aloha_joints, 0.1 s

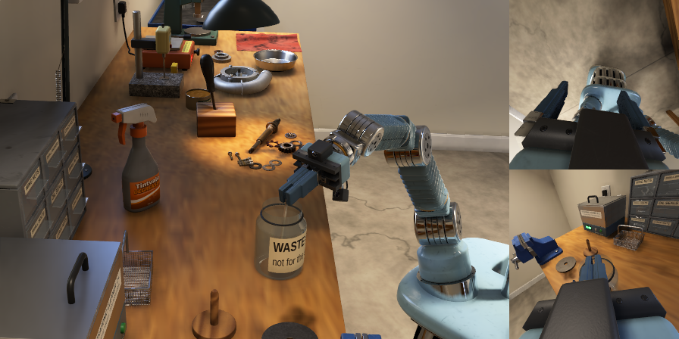R joints -24 31 -7 46 -32 32 16, 754 -144 1046, 97 8 -22, 9 -100 0, 4. L joints -25 11 -1 62 -20 113 18, 424 203 932, 0 0 -100, 0 -100 0, 94. Torso joints 236. Camera 1499 513 1603, -63 -63 -46, -72 69 4
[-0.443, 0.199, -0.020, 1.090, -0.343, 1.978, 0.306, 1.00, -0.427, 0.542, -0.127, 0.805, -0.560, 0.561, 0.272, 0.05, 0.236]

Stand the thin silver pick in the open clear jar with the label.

[-0.443, 0.199, -0.020, 1.090, -0.343, 1.978, 0.306, 1.00, -0.423, 0.546, -0.124, 0.797, -0.557, 0.566, 0.266, 0.29, 0.236]
